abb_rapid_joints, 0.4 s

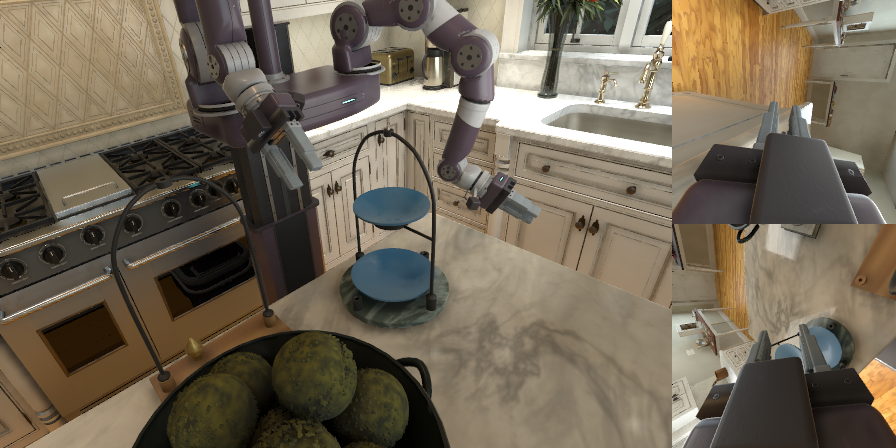R joints 13 -13 50 138 -17 -41 69, 360 -212 335, 71 3 -70, -63 -42 -65, 42. L joints 21 79 37 79 -1 -78 74, 484 344 61, 85 30 -44, 49 -12 86, 18. Torso joints 992. Base. Camera 863 -527 587, -69 51 -51, 63 77 -10
T_ROB_R: MoveAbsJ [12.7,-12.7,50.3,138.2,-16.7,-41.3,68.9], vmax, fine, tool0;
T_ROB_R: g_MoveTo 41.9;
T_ROB_L: MoveAbsJ [20.6,78.9,37.0,78.6,-1.0,-78.3,73.7], vmax, fine, tool0;
T_ROB_L: g_MoveTo 18.3;
Set_torso [991.9];
Set_base [0.0,0.0,0.0];

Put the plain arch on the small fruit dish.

T_ROB_R: MoveAbsJ [11.9,-11.3,26.6,135.9,-10.5,-2.2,67.3], vmax, fine, tool0;
T_ROB_L: MoveAbsJ [20.6,78.8,36.9,78.6,-1.0,-78.2,73.7], vmax, fine, tool0;
Set_base [0.0,0.1,0.0];
